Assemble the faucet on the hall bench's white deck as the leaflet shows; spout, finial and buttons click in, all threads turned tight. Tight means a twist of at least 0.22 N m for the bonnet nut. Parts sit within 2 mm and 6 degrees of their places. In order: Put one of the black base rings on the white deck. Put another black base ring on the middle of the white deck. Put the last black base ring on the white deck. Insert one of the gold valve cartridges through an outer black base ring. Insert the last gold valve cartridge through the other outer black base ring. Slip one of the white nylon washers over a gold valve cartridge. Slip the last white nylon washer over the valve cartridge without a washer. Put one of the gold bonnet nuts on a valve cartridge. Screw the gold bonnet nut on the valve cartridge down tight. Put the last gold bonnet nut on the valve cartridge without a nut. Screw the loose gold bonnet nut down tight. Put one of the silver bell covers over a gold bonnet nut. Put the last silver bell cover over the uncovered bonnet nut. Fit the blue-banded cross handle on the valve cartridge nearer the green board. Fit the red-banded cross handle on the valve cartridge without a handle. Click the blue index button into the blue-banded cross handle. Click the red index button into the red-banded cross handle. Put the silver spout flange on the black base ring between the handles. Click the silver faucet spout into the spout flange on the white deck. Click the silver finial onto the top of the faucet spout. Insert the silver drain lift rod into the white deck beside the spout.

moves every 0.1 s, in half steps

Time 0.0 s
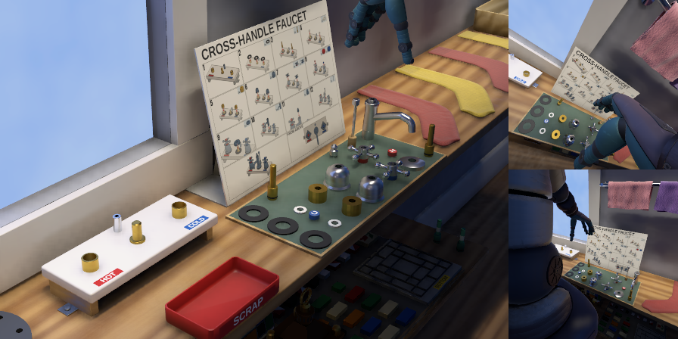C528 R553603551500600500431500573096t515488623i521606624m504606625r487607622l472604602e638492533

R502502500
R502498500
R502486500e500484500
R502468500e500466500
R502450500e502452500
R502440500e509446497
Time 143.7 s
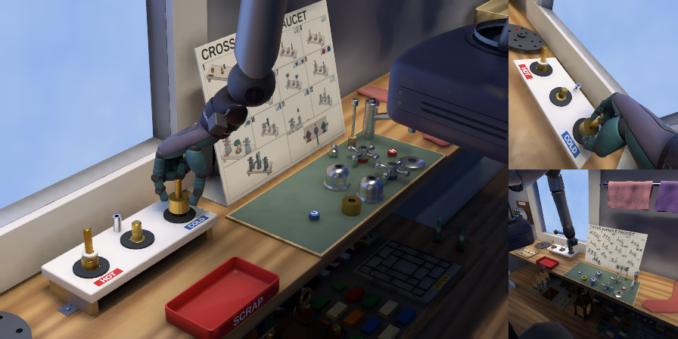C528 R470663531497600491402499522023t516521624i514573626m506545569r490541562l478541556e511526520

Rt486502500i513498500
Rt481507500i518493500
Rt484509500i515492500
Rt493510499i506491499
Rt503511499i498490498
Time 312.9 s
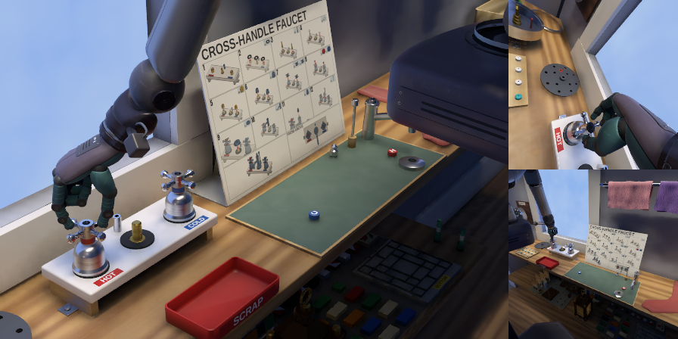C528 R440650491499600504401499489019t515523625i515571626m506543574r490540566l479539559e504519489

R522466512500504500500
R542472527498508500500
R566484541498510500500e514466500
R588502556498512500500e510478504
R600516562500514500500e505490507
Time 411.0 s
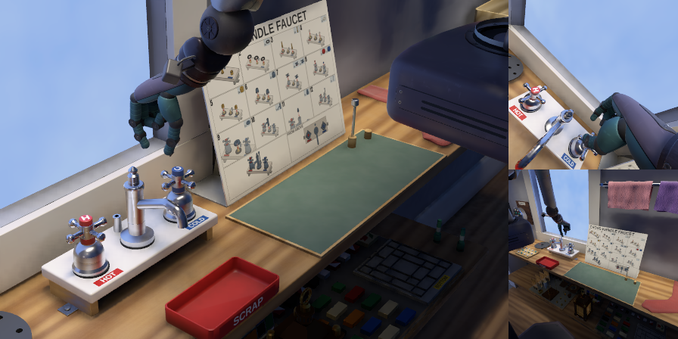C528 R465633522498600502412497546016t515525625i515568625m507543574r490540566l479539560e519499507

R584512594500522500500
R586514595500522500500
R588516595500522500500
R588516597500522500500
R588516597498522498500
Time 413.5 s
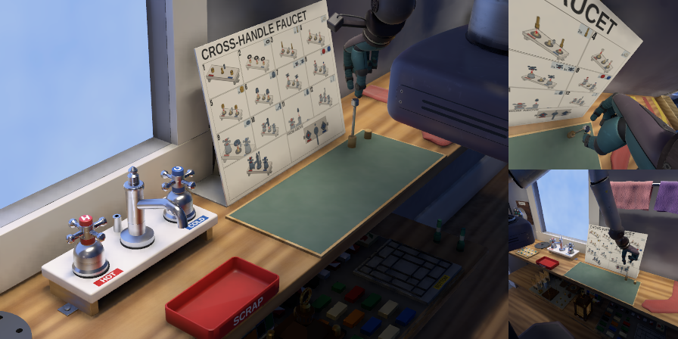C528 R555648622500600500476500597016t515525625i515568625m507543574r490540566l479539560e575518559

R516516515
R507512505
hold
R500502500
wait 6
R499502496
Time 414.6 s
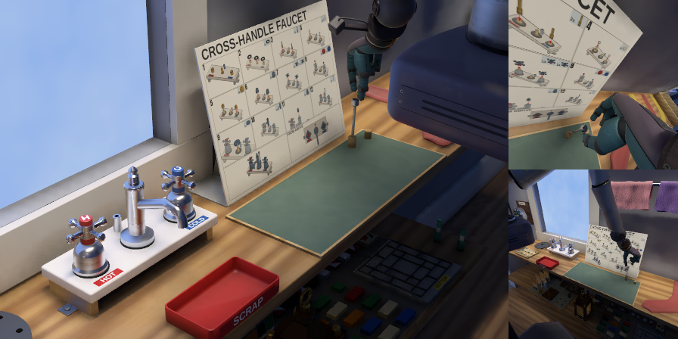C528 R556650624500600500478500598016t515525625i515568625m507543574r490540566l479539560e574520560

hold
hold
hold
R498508498t500501500i500499500
R495516495
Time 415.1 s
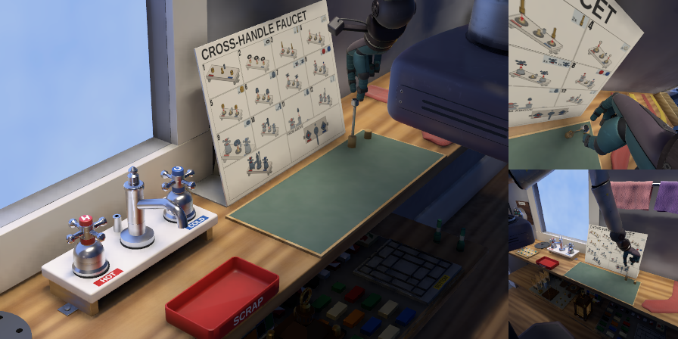C528 R556651623500600500478500598015t515526625i515568625m507543574r490540566l479539560e574520560

R495524495
R499528496
R500524498
R502518498
hold
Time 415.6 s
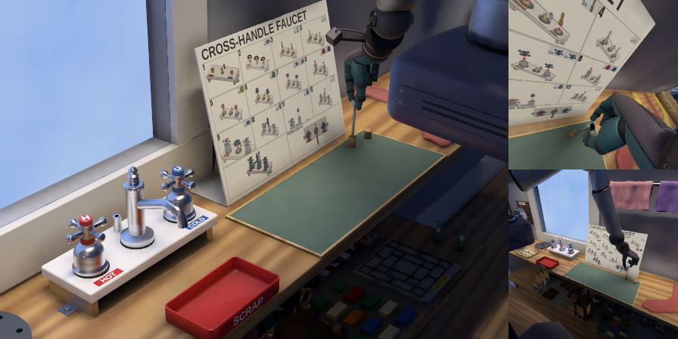C528 R555656623500600500478500598015t515526625i515568625m507543574r490540566l479539560e573524561

hold
hold
Rt500506500i500495500
hold
Rt500506500i500495500
Rt500505500i501495500
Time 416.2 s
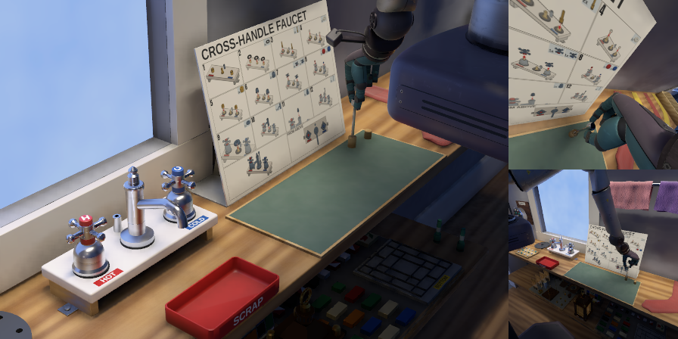C528 R555656623500600500478500598007t515532625i515563625m507543574r490540566l479539560e573525561

Rt500505500i501495500
Rt500505500i501494500
Rt500504499i500496499
Rt501508497i501492497m500500498r500501498l500501498
R500502498t501513495i501489495m500500497r500500497l501500497
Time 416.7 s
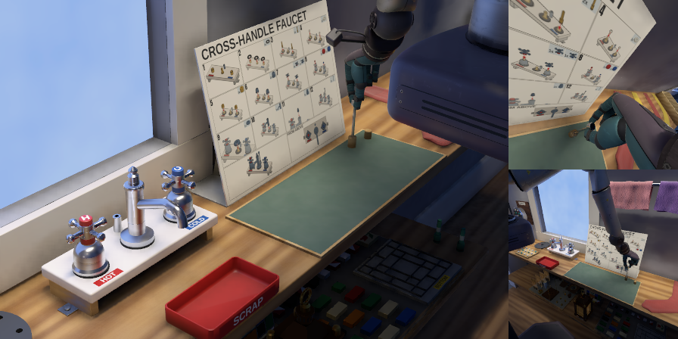C528 R555656623500600500478500598003t515534625i516560626m507543573r490540565l478539559e573525561

Ri502489496m500500497l501501497
Rt501513496i502488496m500500497r500500497l501501497
R500498498m500500497r500500497
R500492498m500500497r500500497l500500498
R500478498m500500497r500500497l500500498
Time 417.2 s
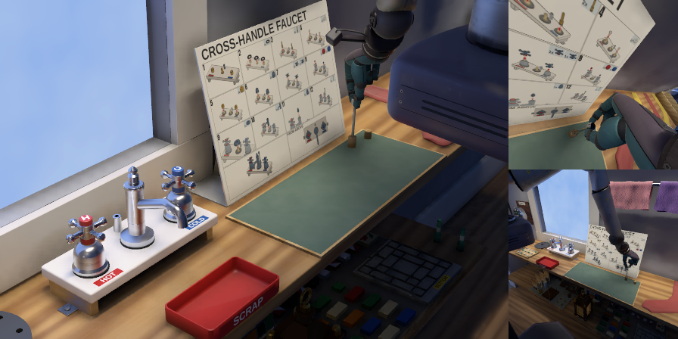C528 R555655623500600500478500598002t515535624i516560625m507544568r490540560l479540555e573524561

R500462498
R497448493m500500497r500501497l500501498
R488440488
R468444469m500500497l500501498
R447452449m500501498r499501499
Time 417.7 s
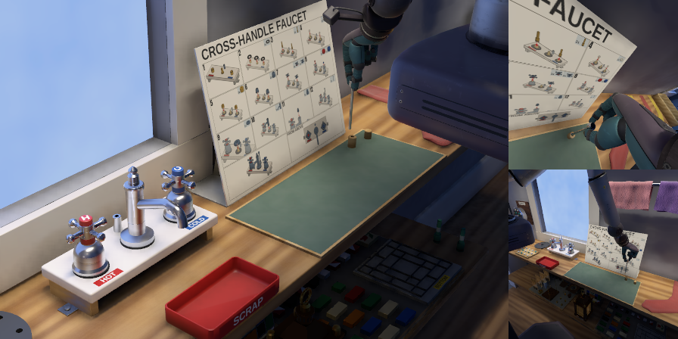C528 R552644619500600500478500598002t515535624i516560625m507544564r490541557l478541552e571514557

R428464428
R416470416
R411476411m500501499r500501499
R409478411e395468431
R409480411500502498500e398472425
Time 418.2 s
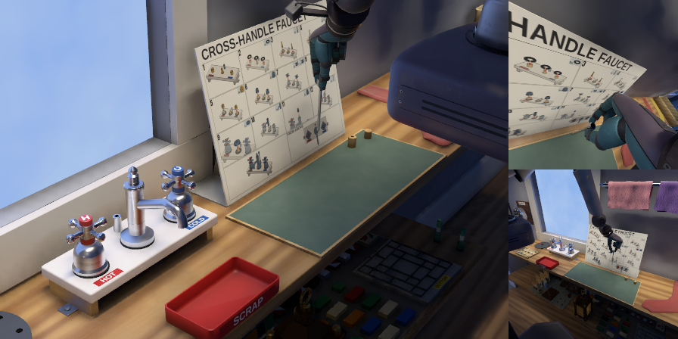C528 R535638603500600500478500598003t515535624i516560625m507545563r490542556l478542551e551505545

R407480408e400476415
R407480408e403480408
R409480409500500500500e407484398
R409480409
R409480409
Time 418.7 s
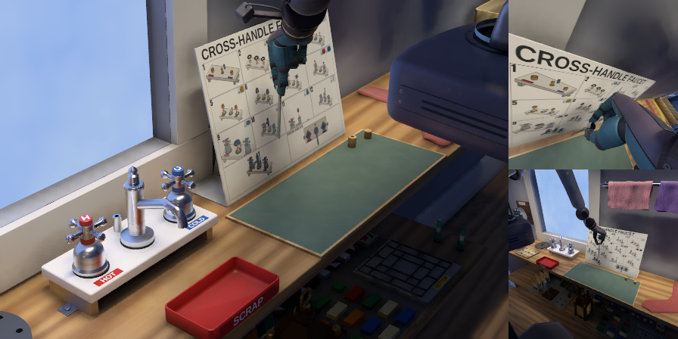C528 R512633581500600500479500598003t515535624i516560625m507546563r490542556l478541551e529500524

R409480409
R409480411
R409480411
R407480410
R407480408
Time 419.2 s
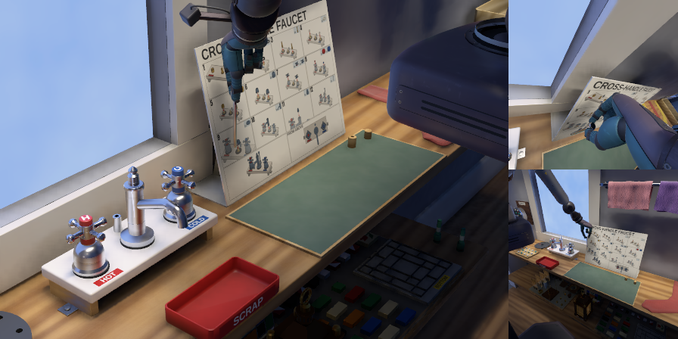C528 R491628562500600500479500598003t515535624i516560625m507546563r490542556l478541551e512503491

R405480408
R405480408
R405480406
R407484406
R407488408
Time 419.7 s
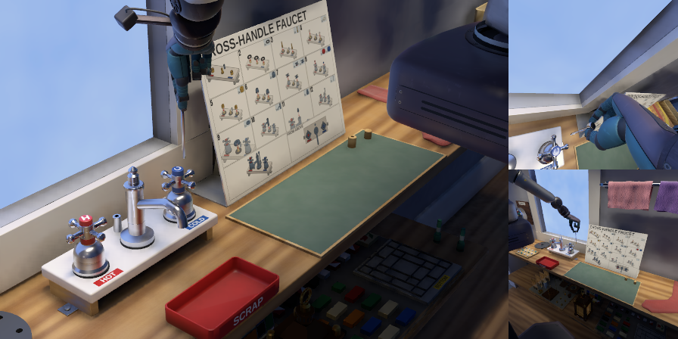C528 R470624542500600500479500598003t515535624i516560625m507546563r490542556l478541551e506522450

R409496411
R411502411
R416516416502500500500e515576442
R423528423e511576457
R441542440e506572473
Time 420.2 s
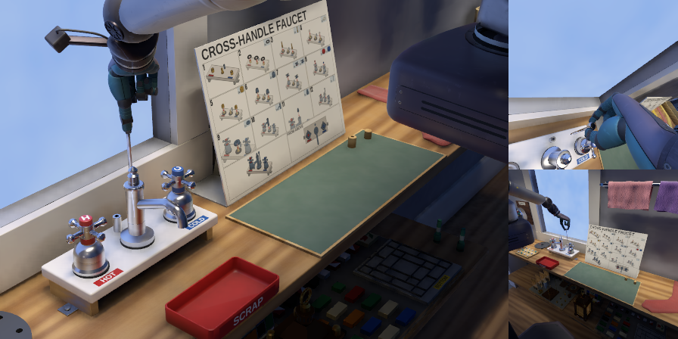C528 R452626525501600501479499598003t515535624i516560625m507546563r490542556l478541551e510539434

R456550457
R475550476
R488542488
R499530496
R502518498
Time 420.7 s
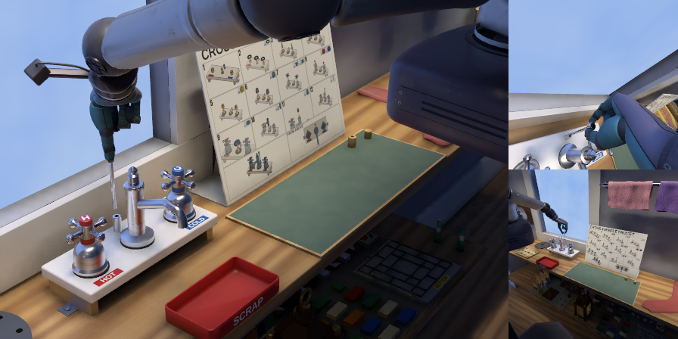C528 R445635518501600501479499598003t515535624i516560625m507546563r490542556l478541551e510549432

hold
R502502502
hold
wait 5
R504500503
hold
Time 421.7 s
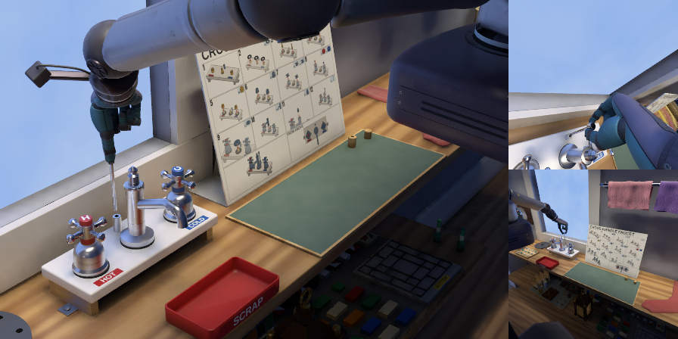C528 R445636519501600501479499598003t515535624i516560625m507546563r490542556l478541551e509549433

hold
hold
R502502498
R505504497
R505508495
R505510497
